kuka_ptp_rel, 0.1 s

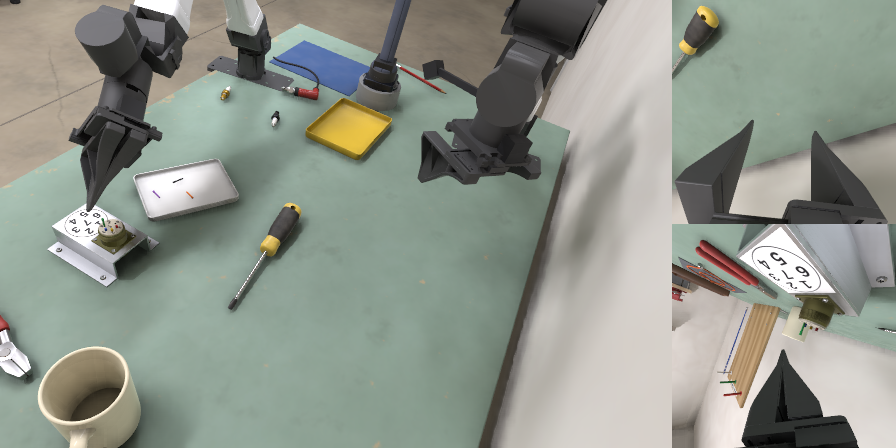R joints 4 30 99 -18 73 -41, 654 -237 109, 87 36 -34, -49 69 -53, 0. L joints 12 28 59 87 89 52, 428 182 166, 10 -4 -99, -64 76 -10, 75. Camera 974 135 555, -69 -12 -71, -32 94 15

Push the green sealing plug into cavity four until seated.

R: PTP_REL {A1 0.52, A2 0.02, A3 3.52, A4 -5.76, A5 0.38, A6 -9.48}
